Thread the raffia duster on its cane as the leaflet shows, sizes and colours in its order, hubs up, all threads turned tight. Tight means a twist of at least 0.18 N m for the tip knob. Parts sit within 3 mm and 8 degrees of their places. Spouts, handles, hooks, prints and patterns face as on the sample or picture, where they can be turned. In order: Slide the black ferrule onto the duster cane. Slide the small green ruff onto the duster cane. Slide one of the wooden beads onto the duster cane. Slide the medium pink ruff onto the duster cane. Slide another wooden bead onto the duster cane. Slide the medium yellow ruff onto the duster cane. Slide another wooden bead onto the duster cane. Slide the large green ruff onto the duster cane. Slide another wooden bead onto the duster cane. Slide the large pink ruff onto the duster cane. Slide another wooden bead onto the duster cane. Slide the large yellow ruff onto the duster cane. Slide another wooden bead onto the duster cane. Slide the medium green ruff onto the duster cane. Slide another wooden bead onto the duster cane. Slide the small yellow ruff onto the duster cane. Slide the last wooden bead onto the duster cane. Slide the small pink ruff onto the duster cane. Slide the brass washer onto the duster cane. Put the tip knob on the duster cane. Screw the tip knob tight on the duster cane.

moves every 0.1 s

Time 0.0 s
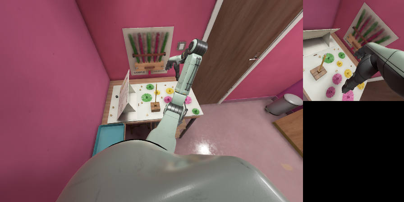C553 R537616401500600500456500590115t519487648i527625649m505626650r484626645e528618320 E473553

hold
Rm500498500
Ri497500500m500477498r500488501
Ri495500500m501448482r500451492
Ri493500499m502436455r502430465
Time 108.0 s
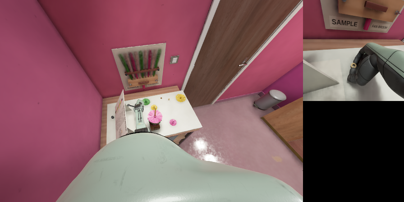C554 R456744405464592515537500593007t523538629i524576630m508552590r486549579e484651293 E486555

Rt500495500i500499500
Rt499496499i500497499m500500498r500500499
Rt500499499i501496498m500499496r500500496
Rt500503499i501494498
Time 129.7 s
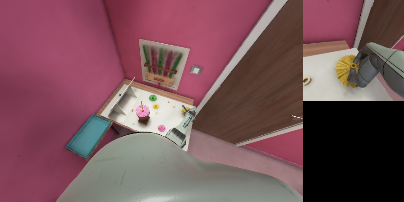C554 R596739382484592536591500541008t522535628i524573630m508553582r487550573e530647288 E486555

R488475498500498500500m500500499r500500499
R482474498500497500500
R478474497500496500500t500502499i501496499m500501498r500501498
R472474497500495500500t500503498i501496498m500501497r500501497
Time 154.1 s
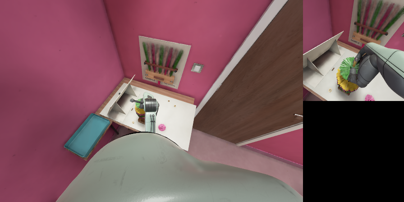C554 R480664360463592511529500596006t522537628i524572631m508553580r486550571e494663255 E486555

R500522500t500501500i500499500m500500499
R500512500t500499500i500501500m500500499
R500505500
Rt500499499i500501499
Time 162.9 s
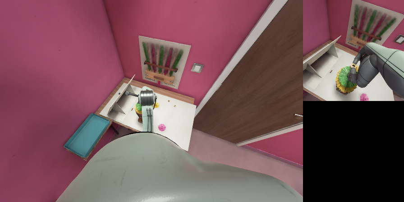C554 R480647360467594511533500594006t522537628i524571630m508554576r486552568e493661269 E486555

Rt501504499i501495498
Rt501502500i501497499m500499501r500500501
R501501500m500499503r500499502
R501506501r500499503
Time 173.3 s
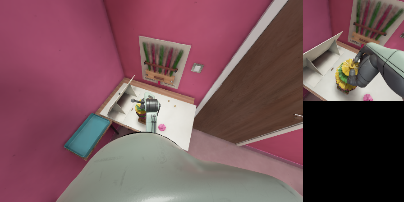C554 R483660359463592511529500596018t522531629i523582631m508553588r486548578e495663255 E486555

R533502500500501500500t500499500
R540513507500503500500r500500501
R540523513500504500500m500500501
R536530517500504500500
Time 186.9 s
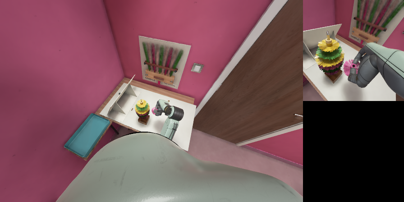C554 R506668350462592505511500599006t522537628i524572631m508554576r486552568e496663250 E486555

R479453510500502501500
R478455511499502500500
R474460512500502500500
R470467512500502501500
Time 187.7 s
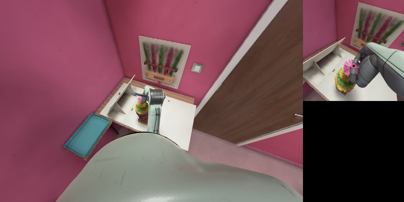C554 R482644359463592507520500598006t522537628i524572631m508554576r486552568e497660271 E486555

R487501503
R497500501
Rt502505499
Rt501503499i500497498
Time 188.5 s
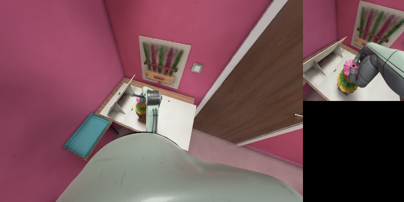C554 R479648360462592508520500598007t523537628i524572630m508553579r486551570e496661268 E486555

R500514500i500498499m500500501
R500512500t500501500i500499500m500500499
R500510500t500499500i500501500r500500499
R500506500
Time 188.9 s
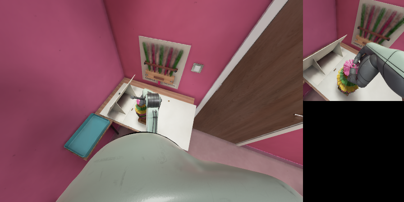C554 R479654360462592507520500598008t523536629i524573631m508553579r486551570e495662264 E486555

Rt500499500
R500500500t500499500i500501500
Rt500496500i499503499
Rt500494500i499507500m500500503r500499503
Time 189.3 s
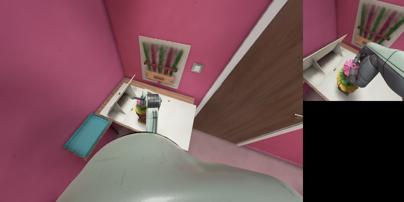C554 R479654360462592508520500598012t523533629i524576630m508553579r486550570e495662263 E486555

Rt499496500m500500507r500499506
R502499500t499500500i500503500m500500507r500499507
R512496498t499500500i500503500m499500507r500499506
R524494497500501500500
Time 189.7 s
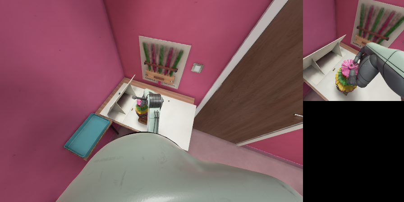C554 R483652360462592508521500598017t522531629i523581630m508552587r486549578e496662263 E486555

R533504505500504499500m500500503
R537517515500507498500r500500501
R535528522499509498500m500500501
R531534526499510498500
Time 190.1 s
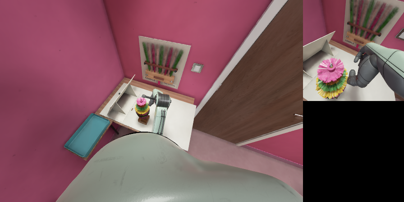C554 R497659365464593511530500596018t522530629i523582631m508552589r486549579e498662264 E486555

R529536528500510497500
R529536528500510496500
R528537528499509496500
R528537528499509496500
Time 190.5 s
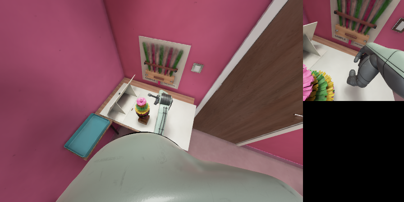C554 R512677379470595513544501590018t522530629i523583631m508552590r486549579e499661267 E486555

R527538528500508496500
R526538528499507496500
R526538528499506496500
R526539528499505496500
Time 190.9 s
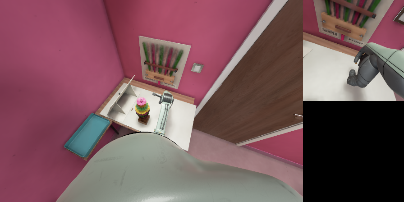C554 R524694391476596513552501585018t522530629i523583631m508552590r486549579e502659274 E486555

R525539528499504496500
R525538529499504496500
R524536527499504496500
R522533525499504496500
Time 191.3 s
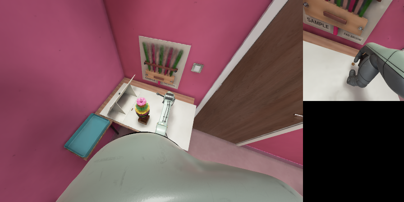C554 R534709402480597512556501583018t522530629i523583631m508552590r486549579e507654285 E486555

R519530522500504497500
R517526519500503497500
R516524518500502497500
R514522518500502498500
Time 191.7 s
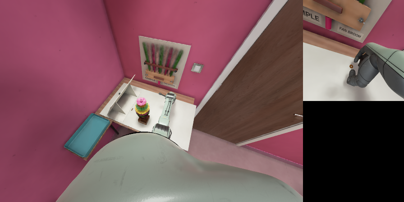C554 R544722412485598511560500580018t522530629i523583631m508552590r486549579e511647297 E486555

R512519516499503498500
R510515512
R505508506
R501502502
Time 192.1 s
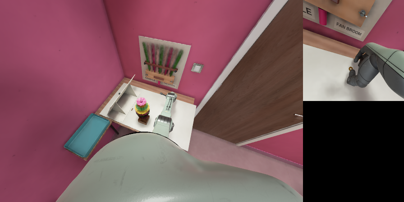C554 R547728415486598510562501579018t522530629i523583631m508552590r486549579e515639307 E486555

R499500500
hold
R500501500
R500506500e499507499
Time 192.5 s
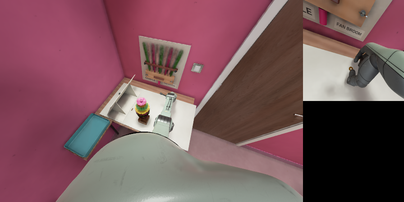C554 R547728416486598511562500579018t522530629i523583631m508552590r486549579e515639308 E486555

R500513500e499515499
R500518500e499519499
R500515500e500517500
R500509500e499510499
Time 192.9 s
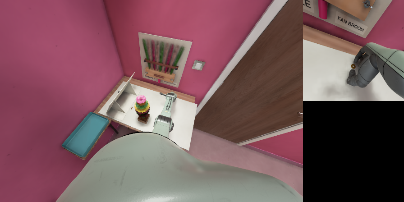C554 R547728416486598510562500579018t522530629i523583631m508552590r486549579e515639307 E486555

hold
hold
hold
hold
hold
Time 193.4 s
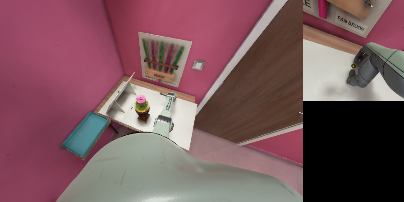C554 R547728416486598511562500579018t522530629i523583631m508552590r486549579e515640308 E486555

R503502502t500504500i500496500
R506504504t500505500i500495500
R505505503i500495500
R502506501
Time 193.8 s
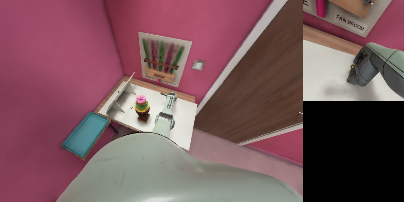C554 R549729417486598511562500579012t522535629i523578631m508552590r486549579e517636311 E486555

R500504500i500498500
R500501500t500501500
Rt500497500
Rt501500499i501496499m500500498r500500499
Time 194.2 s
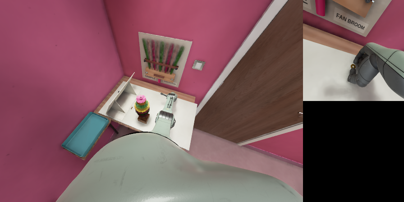C554 R550730417486598511562500579010t522535628i523577631m508552590r486549579e517635312 E486555

Rm500500496r500500496
hold
Rt500502500i500497499m500500496r500500496
Rt500503500i500497499m500500496r500500497
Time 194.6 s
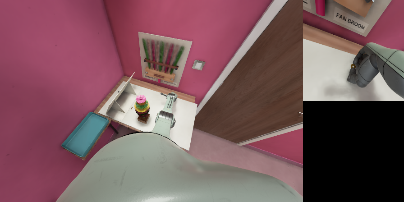C554 R549730417486598511562500579008t523536628i524573630m508552586r486549576e517635312 E486555

Rt500502501i500499501m500500504r500500505
Rt500504501m500500506
Rt499500500r500500505
Rt500502499i500497499m500501500r500500499
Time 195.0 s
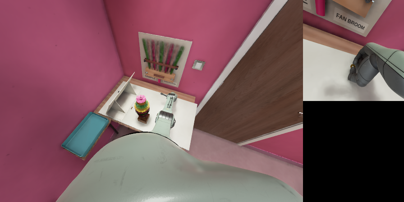C554 R549730417486598511562500579004t523539628i524572631m508552589r486549580e517635312 E486555

Rt500504498i501495498m500500496r500500496
Ri501495498
Rm500500496r500500496
R500495500m500500496r500500497e500494500
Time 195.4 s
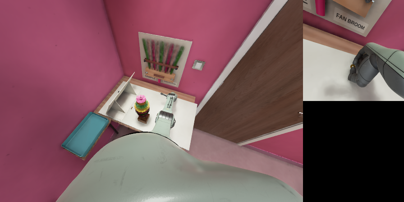C554 R549730417486598511562500579004t522539628i525571631m508553585r486549576e517635312 E486555

R500487500t500505498m500500496r500500497e500486500
R500479500m500500496r500501497e499482499
R500476499t500504498m500500496r500501497e498483497
R500477499t500502499i500497499r500501497e499483497
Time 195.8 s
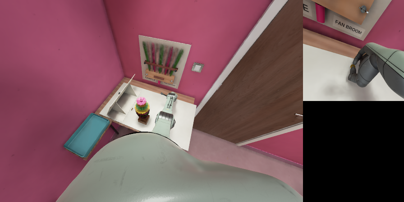C554 R549729417486598511562500579004t522539628i525571631m508553580r486549571e517636311 E486555

R499481500m500501500r500501499e500480500
R500488501m500500502r500501501e501477505
Ri500498499r500500502e501487504
hold
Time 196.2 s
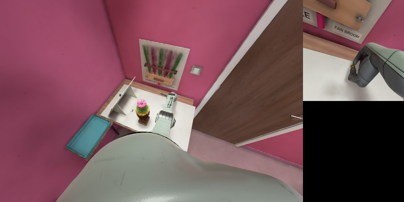C554 R549730417486598511562500579004t522539628i524571631m508553580r486550571e517635312 E486555

hold
R500499500m500500502r500500501
hold
R498498498
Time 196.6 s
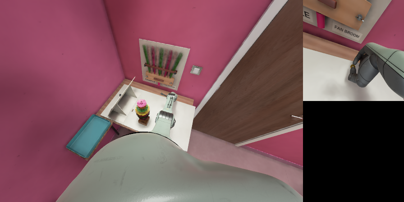C554 R549730417486598511562500579004t522539628i524571631m508553582r486550572e517635312 E486555

R494493495
R491490492
R490487490
R488484488
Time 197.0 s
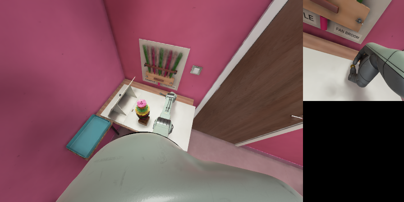C554 R546726414486598511562500579004t522539628i524571631m508553582r486550573e513643304 E486555

R486482486500499500500
R485481485t501504499i501497499m500500499r500500499
R482478483500499500500m500500498
R479474481500498500500i501496498m500501497r500500498
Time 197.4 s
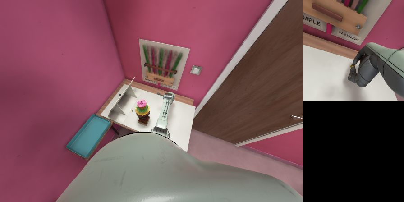C554 R539717407487598511561499579004t522539629i524571631m508553581r486550572e508651292 E486555

R477471479
R475467476499498501500
R473465475499497501500t500503499i500497499m500500501
R473464475499496500500r500500501
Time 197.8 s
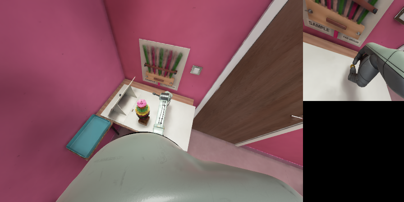C554 R530705398486598511559499581004t523539629i525571631m508554579r486550571e502657280 E486555

R473464475499496500500m500499502
R474464475499495501500t500502499i500498499m500499502r500500502
R473464475499495501500m500499503r500499502
R474464476499495500500m500500503r500499503
